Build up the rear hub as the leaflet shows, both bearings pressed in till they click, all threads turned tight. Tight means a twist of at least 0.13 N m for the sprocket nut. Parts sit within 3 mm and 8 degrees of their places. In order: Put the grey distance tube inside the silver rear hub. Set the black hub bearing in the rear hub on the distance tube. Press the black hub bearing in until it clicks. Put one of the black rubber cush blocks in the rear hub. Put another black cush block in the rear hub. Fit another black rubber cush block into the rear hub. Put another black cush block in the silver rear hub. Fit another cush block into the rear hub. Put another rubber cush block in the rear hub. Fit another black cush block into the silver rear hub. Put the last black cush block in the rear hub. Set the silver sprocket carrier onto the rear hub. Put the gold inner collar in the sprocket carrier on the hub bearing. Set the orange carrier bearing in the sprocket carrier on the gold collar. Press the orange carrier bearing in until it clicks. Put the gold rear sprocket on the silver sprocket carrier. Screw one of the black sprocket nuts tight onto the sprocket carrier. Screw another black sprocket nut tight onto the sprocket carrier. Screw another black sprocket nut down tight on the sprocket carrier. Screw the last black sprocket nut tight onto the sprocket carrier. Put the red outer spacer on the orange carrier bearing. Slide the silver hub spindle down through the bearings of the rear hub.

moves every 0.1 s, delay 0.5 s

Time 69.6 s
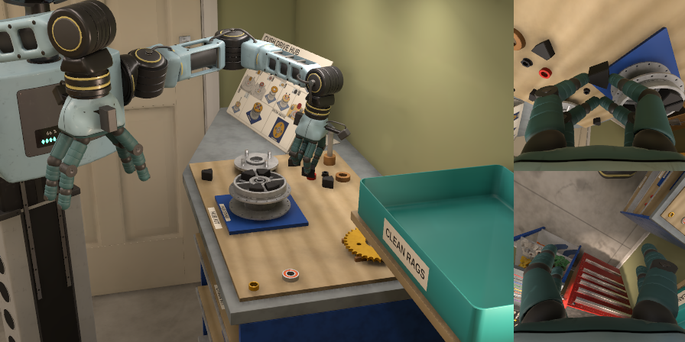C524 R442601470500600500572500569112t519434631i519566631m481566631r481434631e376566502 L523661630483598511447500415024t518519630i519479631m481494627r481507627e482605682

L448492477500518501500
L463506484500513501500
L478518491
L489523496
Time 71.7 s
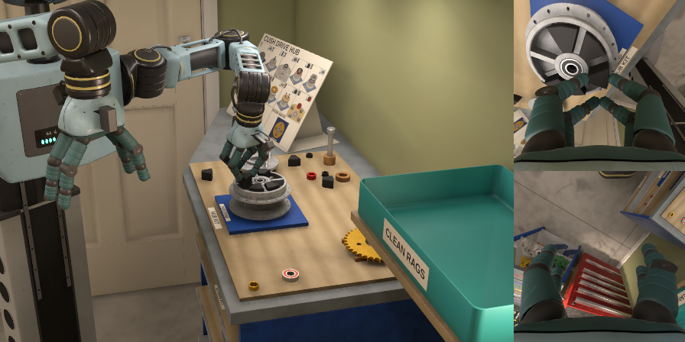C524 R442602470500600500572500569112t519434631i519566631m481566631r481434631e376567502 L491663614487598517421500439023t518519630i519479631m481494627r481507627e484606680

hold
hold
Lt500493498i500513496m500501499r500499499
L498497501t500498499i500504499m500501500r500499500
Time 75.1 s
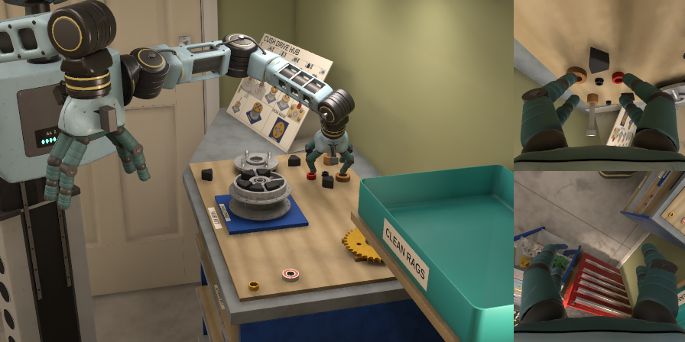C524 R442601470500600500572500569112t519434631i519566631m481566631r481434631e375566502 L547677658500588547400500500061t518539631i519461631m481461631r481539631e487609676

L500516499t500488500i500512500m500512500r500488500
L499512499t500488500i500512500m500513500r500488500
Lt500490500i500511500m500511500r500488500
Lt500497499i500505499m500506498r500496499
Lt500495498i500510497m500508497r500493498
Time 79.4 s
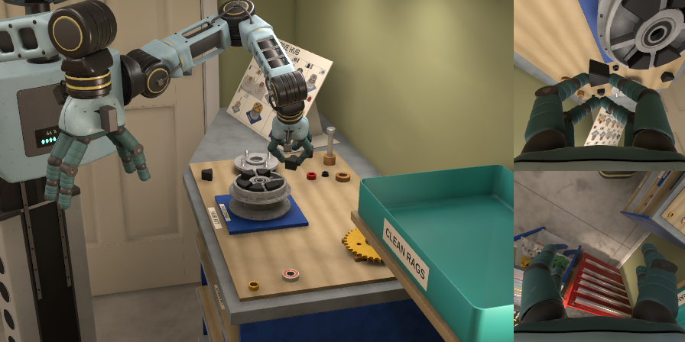C524 R442601470500600500572500569112t519434631i519566631m481566631r481434631e376566503 L518654624508588547401501514023t518519630i519479630m481494627r481508627e488584667

L498505501
hold
hold
hold
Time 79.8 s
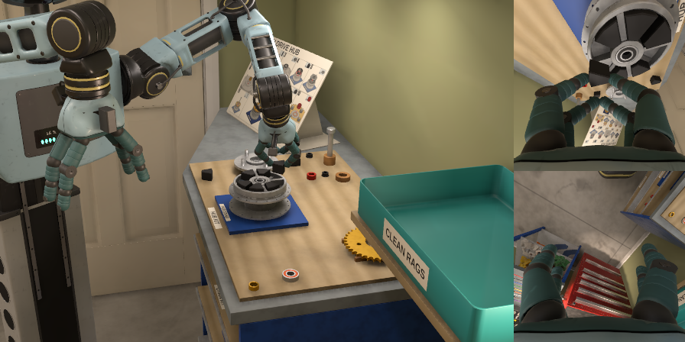C524 R442602470500600500572500569112t519434631i519566631m481566631r481434631e376566503 L513656619508588547401500516023t518519630i519479630m481494627r481507627e490581663

hold
hold
hold
hold
hold
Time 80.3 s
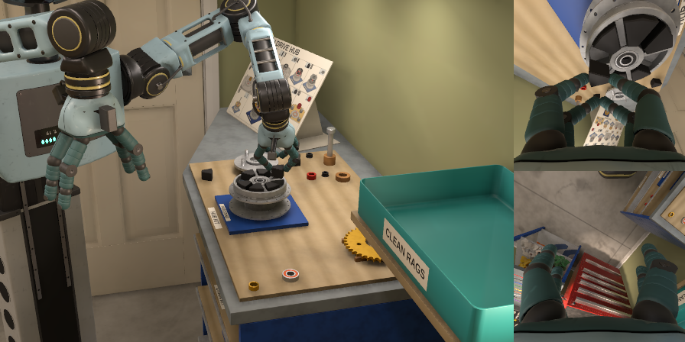C524 R442602470500600500572500569112t519434631i519566631m481566631r481434631e376566503 L513658619507588546401500516023t518519630i519479630m481494627r481507627e490582663

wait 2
L498504500500501500500
L497508499500503500500
L497512499
L498512500
L498512501500499500500
L499510502500497500500
hold
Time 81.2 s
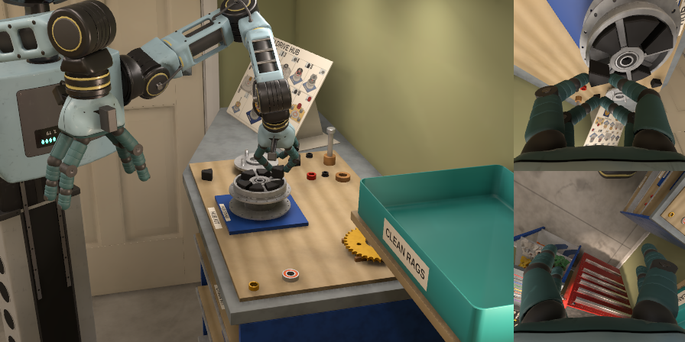C524 R442601470500600500572500569112t519434631i519566631m481566631r481434631e376566503 L513659619508588546402500518023t518519630i519479630m481494627r481507627e490582662

L499503501
L498501501500499499500
L498500501
hold
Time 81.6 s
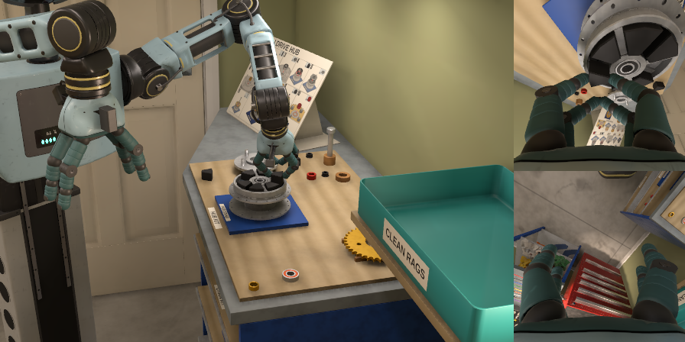C524 R442601470500600500572500569112t519434631i519566631m481566631r481434631e376566503 L512663619508588546402500517023t518519630i519479630m481494627r481507627e491583661

hold
L499499501t500493497i499513496
L499497501t500497499i500504499m500501500r500499500
L499492501t500501500i500499500m500499500r500501500
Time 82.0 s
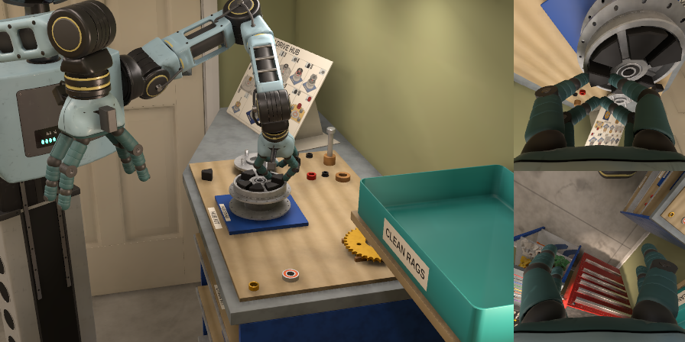C524 R442602470500600500572500569112t519434631i519566631m481566631r481434631e375566503 L512664619508588546401500516023t518519630i519479630m481494627r481507627e491583661

L498487501t500503500i500497500m500497500r500503500
L498481500t500505500i500496500m500495500r500505500
L498478500t500517500i500484500m500478503r500521503
L499482500t500514501i500486500m500477504r500522504
Lt500509500i500492500m500479503r500520503
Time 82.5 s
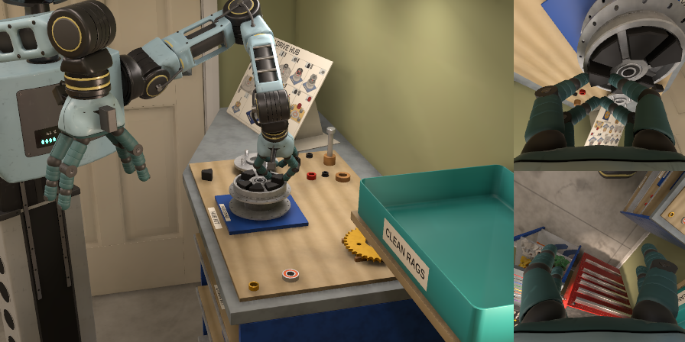C524 R442601470500600500572500569112t519434631i519566631m481566631r481434631e375566503 L513663619508588546401500515026t518520630i519478631m481493627r481508627e491583661

Lt500502500m500488502r500512501
Lm500493501
hold
Lr500502500
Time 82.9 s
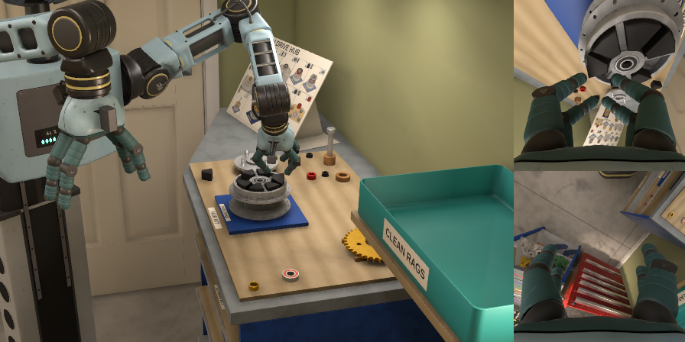C524 R442601470500600500572500569112t519434631i519566631m481566631r481434631e376566503 L512658619508588546401500515044t518530631i519470631m481483628r481518629e490581663

B500500501
B499499508
B498497521
L498499501 B496495536
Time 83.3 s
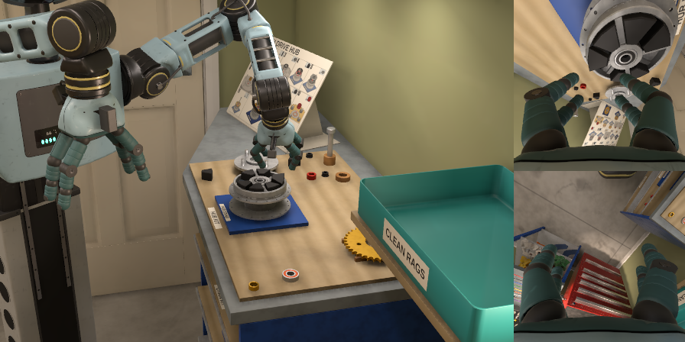C524 R442601470500600500572500569112t519434631i519566631m481566631r481434631e376566503 L513656619508588546401500515054t518535631i519465631m481467631r481533631e490581663

B494494549
B493493560
B492491567
B492490572
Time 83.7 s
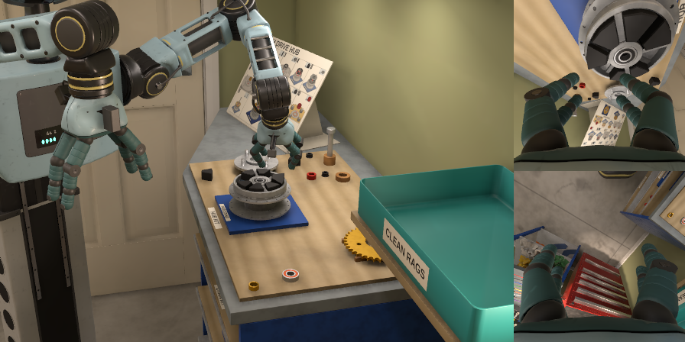C524 R445602471500600500570500571112t519434631i519566631m481566631r481434631e378566502 L512656622506588547401500513054t518535631i519465631m481466631r481535631e487581666

B492490573
B493491571
B493492565
B494493556
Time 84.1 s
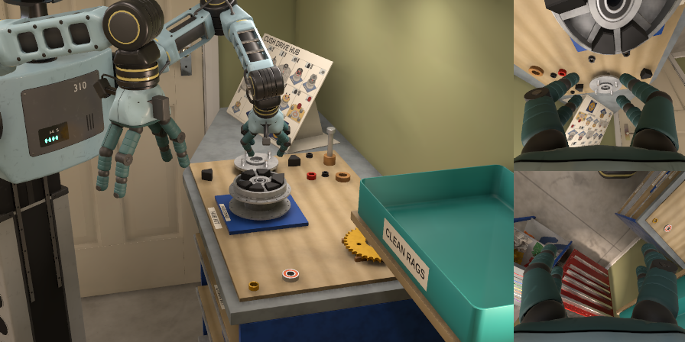C524 R462601485500600500557500582112t519434631i519566631m481566631r481434631e390566503 L502656644498588547400500496054t518535631i519465631m481465631r481535631e471581683

B495494545
B496496532
B498498517
hold
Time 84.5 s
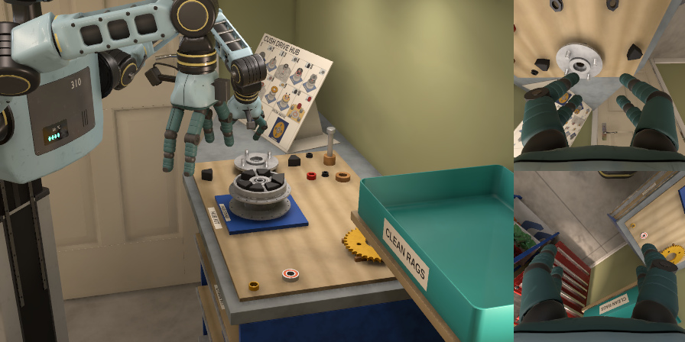C524 R480601504500600500539500592112t519434631i519566631m481566631r481434631e406566507 L486656668489588546403500475054t518535631i519465631m481465631r481535631e448581700

hold
hold
hold
hold
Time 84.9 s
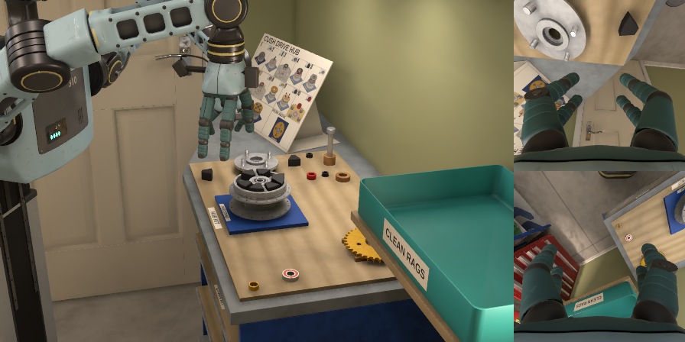C524 R487601514500600500529500596112t519434631i519566631m481566631r481434631e414566510 L476656679484588544406500465054t518535631i519465631m481465631r481535631e435581706

L504500501498496499500t500504500i500496500m500495500r500504500
L511501502496492498500
L524503504492484496500m500496500
L535505507489476494500
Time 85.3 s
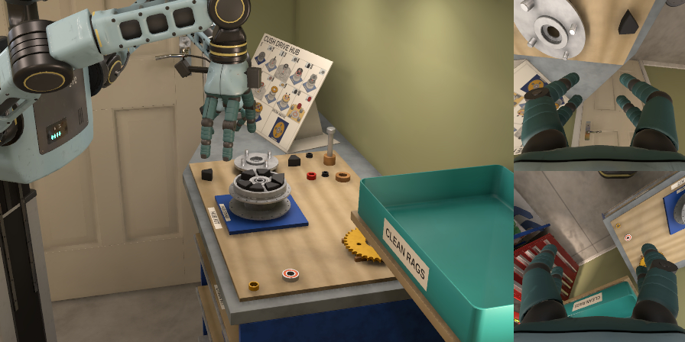C524 R488602514500600500529500596112t519434631i519566631m481566631r481434631e413566510 L477656678484588544406500466054t518535631i519465631m481465631r481535631e435581706

L544507509487470491500
L548508511486467489500
L550508512487466487500
L550508512487465485500
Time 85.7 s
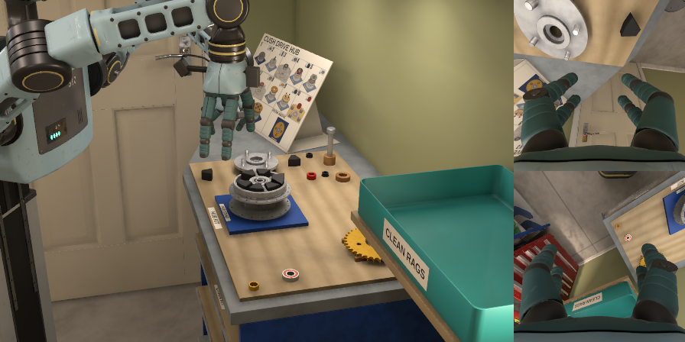C524 R488601514500600500529500596112t519434631i519566631m481566631r481434631e413566510 L480657679482590540409500459060t518539631i519462631m481462631r481538631e436582706

L549508513489465484500
L549508513490465483500
L548508513492465482500
L547509512493465481500
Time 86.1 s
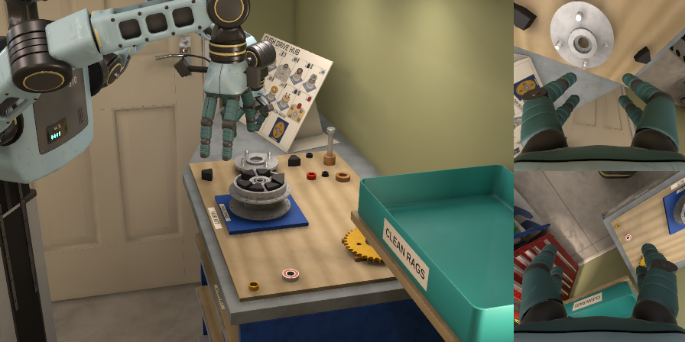C524 R488601514500600500529500596112t519434631i519566631m481566631r481434631e413566510 L494660681481596520428500431061t518539631i519461631m481461631r481538631e439585705

L546509512495465481500
L545511512497465480500
L541516510498468482500
L535521508499472484500
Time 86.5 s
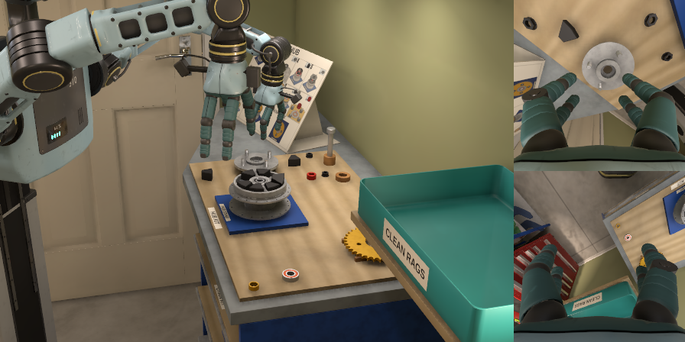C524 R488601514500600500529500596112t519434631i519566631m481566631r481434631e413566510 L510663685492600504458500409061t518539631i519461631m481461631r481538631e442587703

L523525505500481488500
L512527502
L504524501
L500520500
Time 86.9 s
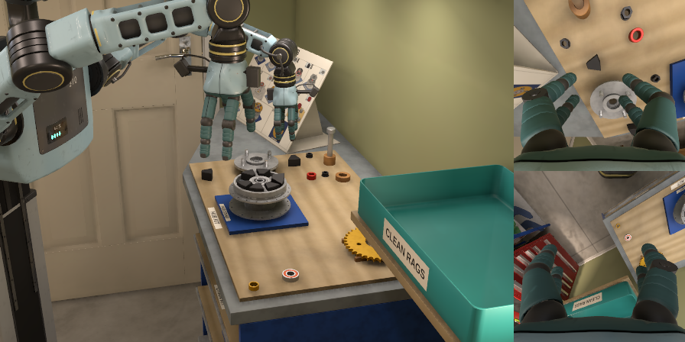C524 R488601514500600500529500596112t519434631i519566631m481566631r481434631e413566510 L524666689511599500494500400061t518539631i519461631m481461631r481538631e446588701

L499513500
L498507499
hold
hold
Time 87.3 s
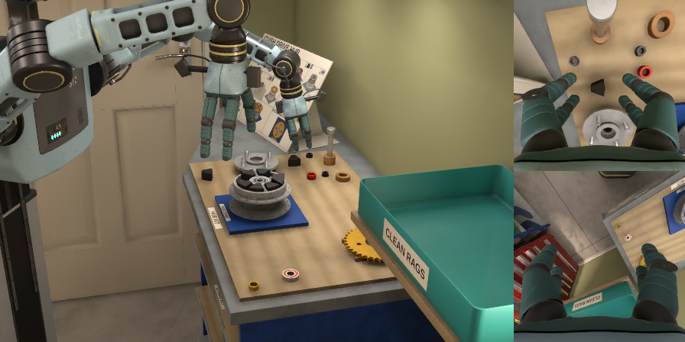C524 R488601514500600500529500596112t519434631i519566631m481566631r481434631e413566510 L531675690520598502511500401061t518539631i519461631m481461631r481538631e449591699

hold
hold
L498505501t500488500i500512500m500512500r500488500
L498511502500499500500
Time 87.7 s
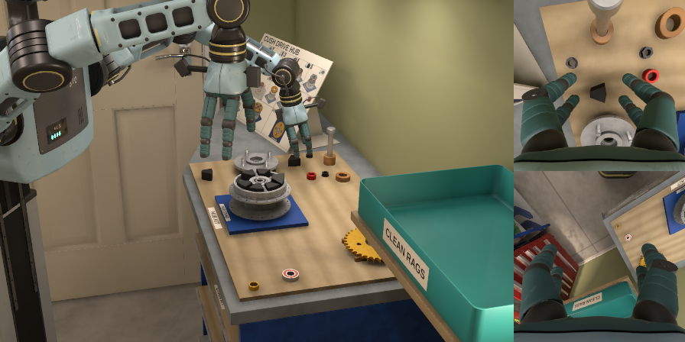C524 R488601514500600500529500596112t519434631i519566631m481566631r481434631e413566510 L531678690521598502511500401061t518539631i519461631m481461631r481538631e450592698

L498516501t500488500i500512500m500512500r500488500
L498517500t500488500i500512500m500512500r500488500
L498512500t500488500i500512500m500513500r500489500
Lt500498499i500504499m500505499r500497499
L498502500t500496498i500509497m500509497r500492498
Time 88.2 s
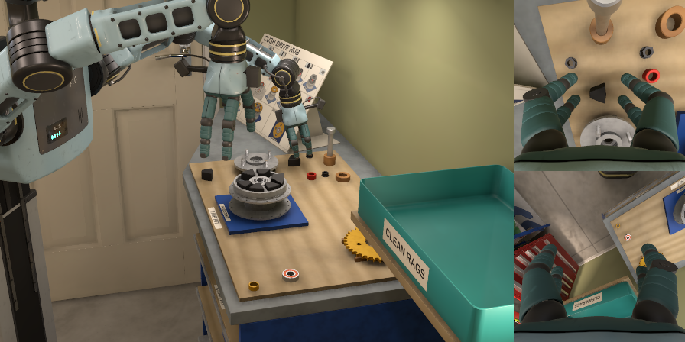C524 R488601514500600500529500596112t519434631i519566631m481566631r481434631e413566510 L531680691521598502511500401046t518531631i519468631m481468631r481531631e450592698

Lt500494497i500512495m500514494r500486495
Lt500491497i500514495m500516494r500484495
hold
Li500505498m500515495r500485495
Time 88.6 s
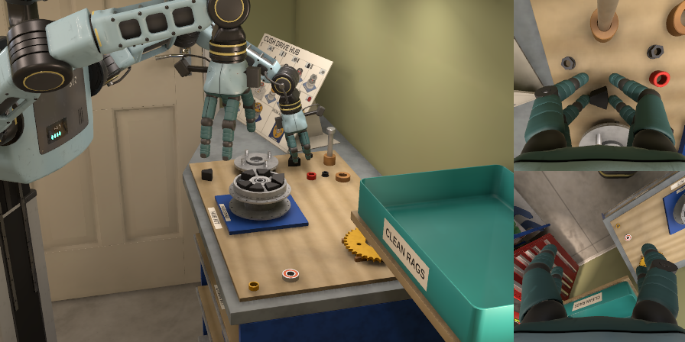C524 R488601514500600500529500596112t519434631i519566631m481566631r481434631e413566510 L531684691521598502512500401022t518519631i519480631m481478632r481522631e451594697

Lt500499500i500501500
hold
hold
hold
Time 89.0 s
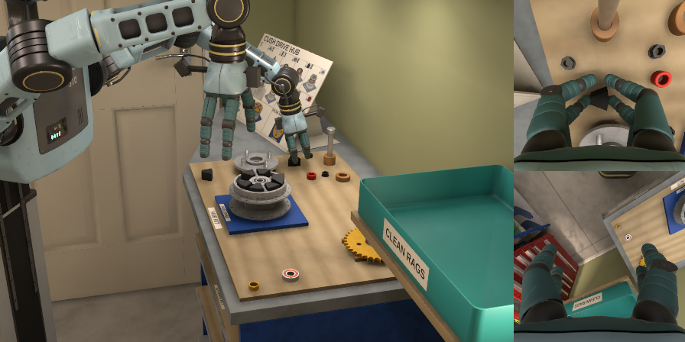C524 R488601514500600500529500596112t519434631i519566631m481566631r481434631e413566510 L531684691521598502512500401004t518512628i519492626m481480630r481520630e452594697

hold
L498492498500501500500
L496483494500504500500
L489475478500515500500
L481471459500527500500e485489511
L473470443500537500500
L468471434500544500500
L466472430500547500500
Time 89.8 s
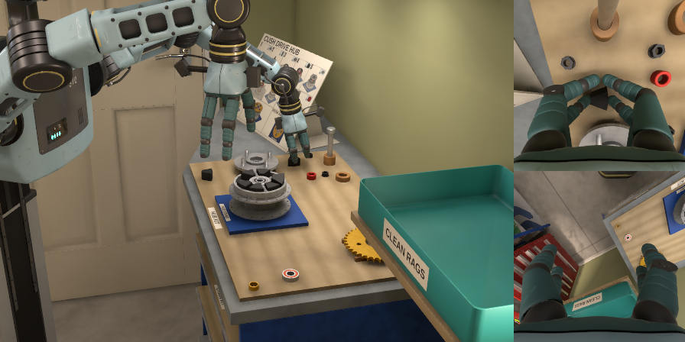C524 R488602514500600500529500596112t519434631i519566631m481566631r481434631e413566510 L531683691521598502511500401002t518511628i519493626m481480630r481520630e451593698

L464473429500548500500
L463473429500549500500
L462473429500549501500
L462473430500549501500
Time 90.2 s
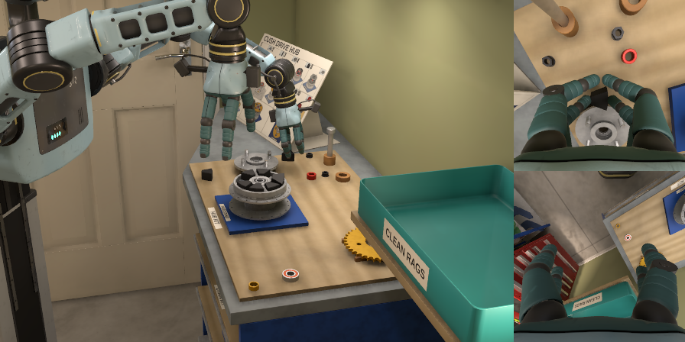C524 R488601514500600500529500596112t519434631i519566631m481566631r481434631e413566510 L524674676521598496478500402002t518511628i519493626m481480630r481520630e446590701

L461473430499549501500
L460474431499549501500
L460474432499549501500
L460476435499548501500
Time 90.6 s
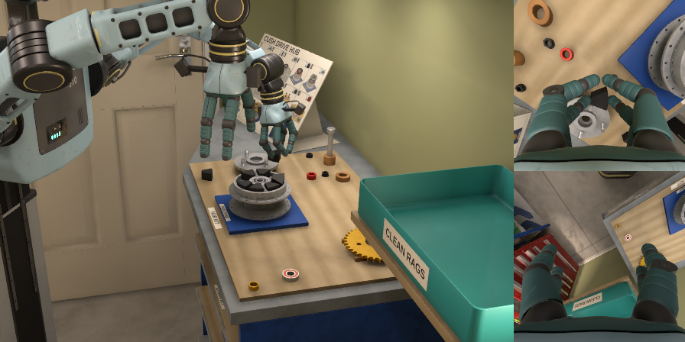C524 R488601514500600500529500596112t519434631i519566631m481566631r481434631e413566510 L512665651515598486428501430002t518511628i519493626m481480630r481520630e444586701

L462479439499545501500
L469491451499536501500e517495476
L478503465499526501500
L487512480499515501500
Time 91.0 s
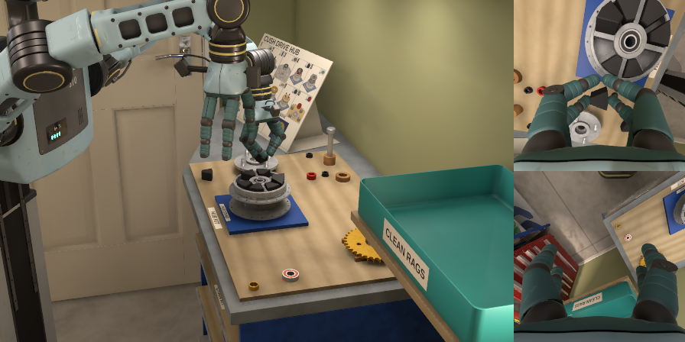C524 R488601514500600500529500596112t519434631i519566631m481566631r481434631e413566510 L502658633507598481405501469002t518511628i519493626m481480630r481520630e447581696

L493515490499508500500
L496512496
L498508499
hold
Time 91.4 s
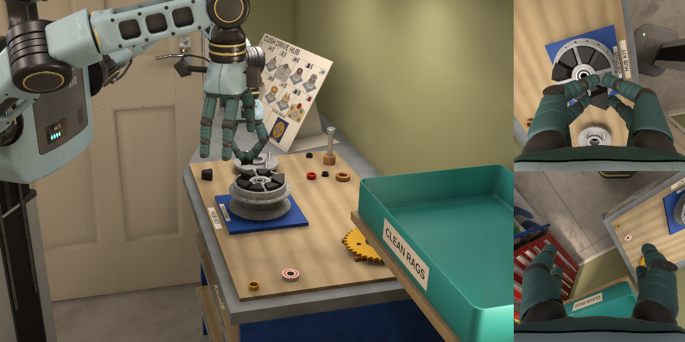C524 R488601514500600500529500596112t519434631i519566631m481566631r481434631e413566510 L492654617498598480400500510002t518511628i519493626m481480630r481520630e452578689

hold
L499500500
hold
hold
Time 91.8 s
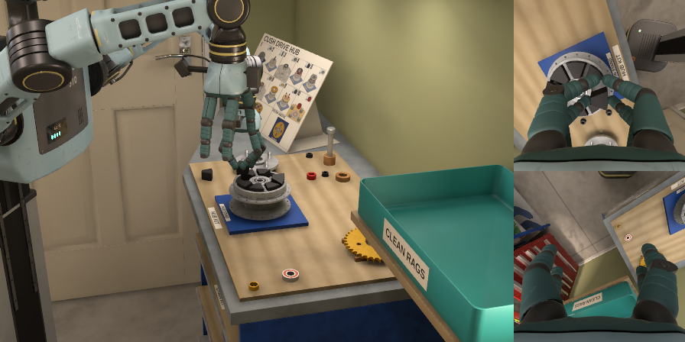C524 R488602514500600500529500596112t519434631i519566631m481566631r481434631e413566510 L491658614497598480401500517002t518511628i519493626m481480630r481520630e454580687

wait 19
L498504500
L498509501500501500500
L498512501
L499513501500500500500
L499512500500498500500
L499510499500496500500
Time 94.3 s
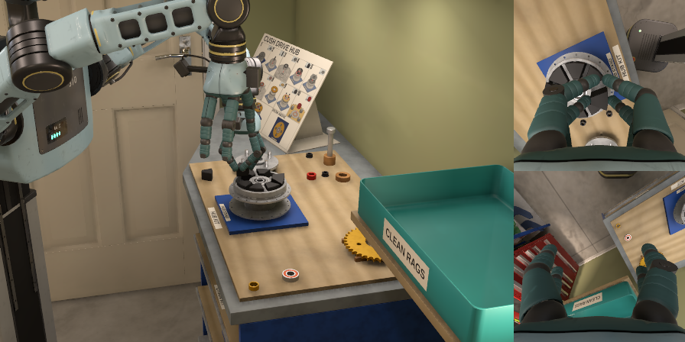C524 R488601514500600500529500596112t519434631i519566631m481566631r481434631e413566510 L491659614497598480401500517002t518511628i519493626m481480630r481520630e454580687

hold
L499503499
hold
hold
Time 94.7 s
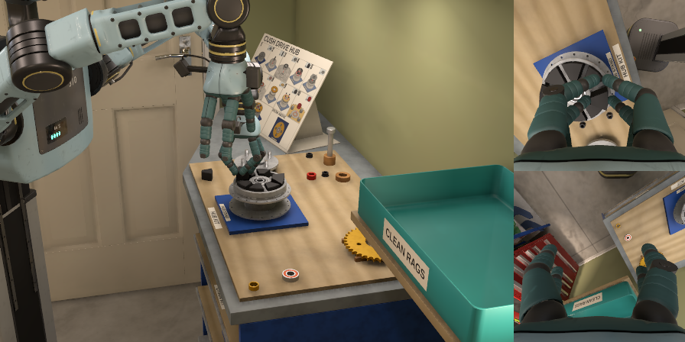C524 R488601514500600500529500596112t519434631i519566631m481566631r481434631e413566510 L491663615497598480401500517002t518511628i519493626m481480630r481520630e455581686

hold
hold
hold
hold
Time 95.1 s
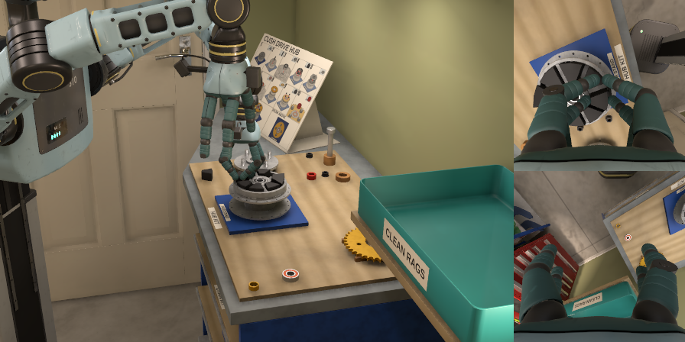C524 R488601514500600500529500596112t519434631i519566631m481566631r481434631e413566510 L491665614497598479401500514002t518511628i519493626m481480630r481520630e455581686

hold
hold
hold
hold
